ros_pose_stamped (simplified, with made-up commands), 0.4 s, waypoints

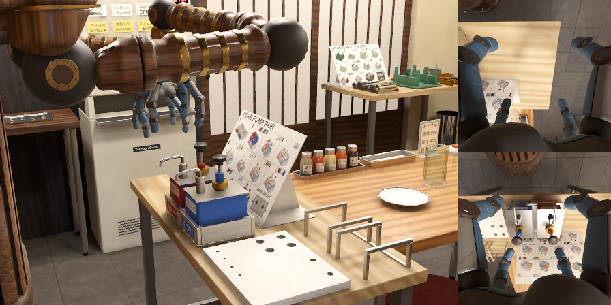R 406 162 315, 1 0 -100, 72 69 0, 150, tips 0 -86 179, 84 0 179, 0 84 179, -84 0 179. L 498 570 194, 1 -1 -100, -70 71 -1, 176, tips 0 98 179, 97 0 179, 0 -98 179, -98 0 179. Base. Camera -25 -1191 639, 39 87 -29, 91 -42 -2
right_pose: {position: {x: 0.4056, y: 0.1618, z: 0.3146}, orientation: {x: 0.392, y: 0.920, z: 0.002, w: 0.003}}
right_gripper: {position: 0.1501}
right_thumb: {thumb_x: 0.0000, thumb_y: -0.0856, thumb_z: 0.1793}
right_index: {index_x: 0.0843, index_y: 0.0001, index_z: 0.1794}
right_middle: {middle_x: 0.0002, middle_y: 0.0841, middle_z: 0.1790}
right_ring: {ring_x: -0.0841, ring_y: 0.0000, ring_z: 0.1789}
left_pose: {position: {x: 0.4982, y: 0.5701, z: 0.1941}, orientation: {x: 0.378, y: -0.926, z: 0.008, w: 0.000}}
left_gripper: {position: 0.1759}
left_thumb: {thumb_x: 0.0000, thumb_y: 0.0980, thumb_z: 0.1790}
left_index: {index_x: 0.0975, index_y: -0.0002, index_z: 0.1788}
left_middle: {middle_x: 0.0000, middle_y: -0.0975, middle_z: 0.1790}
left_ring: {ring_x: -0.0979, ring_y: 0.0000, ring_z: 0.1787}
base: {forward: 0.0000, left: 0.0000, turn_left: 0.000}

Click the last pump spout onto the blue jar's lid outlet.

right_pose: {position: {x: 0.4054, y: 0.1618, z: 0.3142}, orientation: {x: 0.391, y: 0.920, z: 0.002, w: 0.002}}
right_gripper: {position: 0.1954}
right_thumb: {thumb_x: 0.0000, thumb_y: -0.1089, thumb_z: 0.1794}
right_index: {index_x: 0.1101, index_y: 0.0001, index_z: 0.1796}
right_middle: {middle_x: 0.0002, middle_y: 0.1097, middle_z: 0.1791}
right_ring: {ring_x: -0.1098, ring_y: 0.0000, ring_z: 0.1791}
left_pose: {position: {x: 0.4982, y: 0.5700, z: 0.1942}, orientation: {x: 0.378, y: -0.926, z: 0.008, w: 0.000}}
left_gripper: {position: 0.1761}
left_thumb: {thumb_x: 0.0000, thumb_y: 0.0983, thumb_z: 0.1792}
left_index: {index_x: 0.0975, index_y: -0.0001, index_z: 0.1788}
left_middle: {middle_x: 0.0008, middle_y: -0.0984, middle_z: 0.1794}
left_ring: {ring_x: -0.0981, ring_y: 0.0007, ring_z: 0.1786}
